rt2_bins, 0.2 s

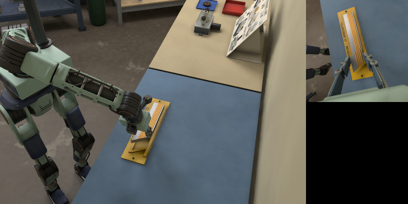R 560 132 944, -17 33 -93, 92 39 -2, 49. Camera 1077 -382 1852, -47 53 -71, 74 67 1

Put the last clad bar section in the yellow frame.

0 133 119 118 124 139 128 182
